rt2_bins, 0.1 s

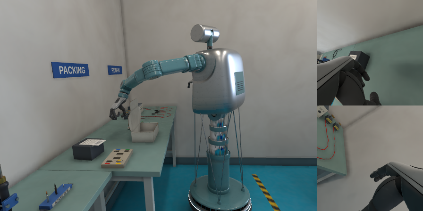R 480 -481 221, 23 -39 -89, 94 -17 31, 96, tips 15 -12 123, 21 106 124, 4 106 125. L 414 571 136, -13 -12 -99, -12 -98 13, 19, tips 17 -23 107, 17 -70 108, 6 -44 74. Base. Camera -555 1322 421, 64 -75 -17, -77 -64 -6

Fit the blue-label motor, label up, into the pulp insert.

0 128 128 128 128 128 128 0 128 128 128 128 128 128 128 128 128 138 112 126 130 130 120 204 128 128 128 128 128 128 128 128 128 128 128 128
